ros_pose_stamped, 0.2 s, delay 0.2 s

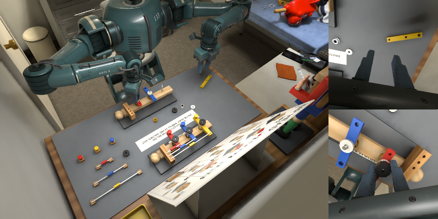R 301 -171 970, 0 0 -100, 70 -72 0, 27. L 362 162 1018, 1 1 -100, 1 100 1, 34. Base. Camera 857 -430 1699, -48 36 -80, 58 82 2
right_pose: {position: {x: 0.3006, y: -0.1711, z: 0.9695}, orientation: {x: -0.927, y: -0.375, z: 0.001, w: 0.001}}
right_gripper: {position: 0.0270}
left_pose: {position: {x: 0.3617, y: 0.1617, z: 1.0179}, orientation: {x: 0.005, y: 1.000, z: 0.003, w: 0.005}}
left_gripper: {position: 0.0335}
base: {forward: 0.0000, left: 0.0000, turn_left: 0.000}

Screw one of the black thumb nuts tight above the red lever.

right_pose: {position: {x: 0.3015, y: -0.1714, z: 0.9695}, orientation: {x: -0.996, y: 0.087, z: 0.001, w: 0.002}}
right_gripper: {position: 0.0001}
left_pose: {position: {x: 0.3619, y: 0.1616, z: 1.0181}, orientation: {x: 0.005, y: 1.000, z: 0.003, w: 0.005}}
base: {forward: -0.0002, left: 0.0001, turn_left: 0.000}
